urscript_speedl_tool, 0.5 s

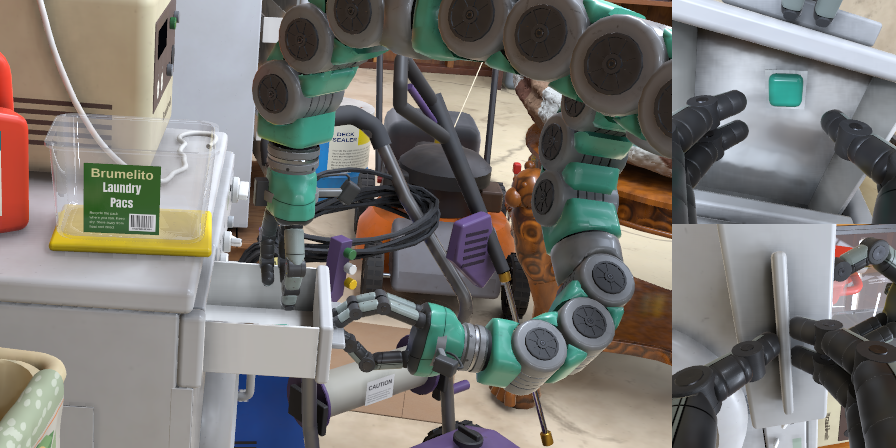R 60 576 1219, -99 -14 -9, 14 -99 1, 3, tips 0 -10 145, 12 10 146, -12 10 147. L -17 525 1214, 0 100 0, 24 0 -97, 51, tips 0 35 145, 12 -33 147, -12 -33 147. Camera 1379, 3 34 94, 100 -9 0

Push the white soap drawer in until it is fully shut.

speedl(in_tool([-0.005, -0.017, 0.102, 0.00, 0.00, 0.00]), a=5) # right
rq_move(255) # right
set_thumb([0.000, 0.000, 0.000]) # right
set_index([0.000, 0.000, 0.000]) # right
set_middle([0.000, 0.000, 0.000]) # right
speedl(in_tool([0.017, 0.080, -0.159, 0.00, 0.00, 0.00]), a=5) # left
rq_move(144) # left
set_thumb([0.000, 0.005, 0.000]) # left
set_index([0.000, -0.005, 0.000]) # left
set_middle([0.000, -0.005, 0.000]) # left
